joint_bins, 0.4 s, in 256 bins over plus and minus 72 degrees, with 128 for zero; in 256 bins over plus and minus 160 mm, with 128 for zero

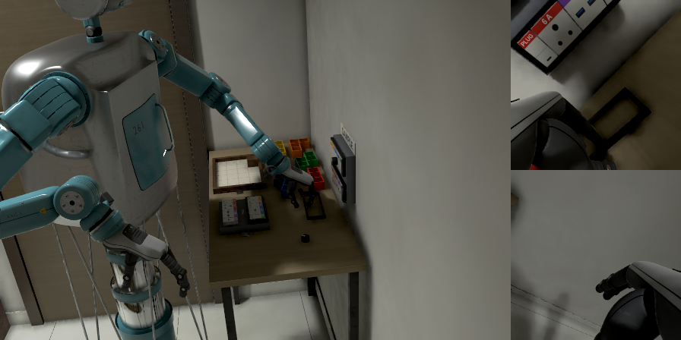R joints -47 46 40 144 47 -66 20, 276 -391 237, 0 0 -100, 100 0 0, 96, tips 15 -12 123, 21 106 124, 4 106 125. L joints 33 50 -70 89 9 -49 82, 451 322 16, 0 0 -100, -97 -26 0, 11, tips 15 -28 124, 15 -66 125, 6 -43 74. Torso joints 418. Base. Camera 683 -1116 841, -23 87 -43, 97 21 -8

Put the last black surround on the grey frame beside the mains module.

128 128 128 128 128 128 128 255 128 128 128 128 128 128 128 128 128 128 129 128 130 129 127 127 45 128 133 128 128 123 128 128 128 128 128 128 128 128
